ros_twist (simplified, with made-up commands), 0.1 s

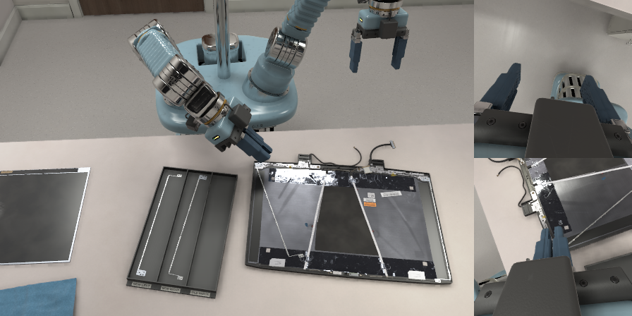R 669 23 49, 31 67 -67, 91 -40 1, 7. L 459 320 75, 25 0 -97, -1 -100 0, 90. Camera 1210 -85 716, -62 6 -78, 12 99 -1

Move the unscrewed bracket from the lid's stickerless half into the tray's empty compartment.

right_twist: {linear: {x: 0.021, y: -0.009, z: 0.005}, angular: {x: -0.01, y: 0.01, z: -0.71}}
right_gripper: {position: 0.008}
left_twist: {linear: {x: 0.000, y: 0.000, z: 0.000}, angular: {x: 0.00, y: 0.00, z: 0.00}}
left_gripper: {position: 0.090}
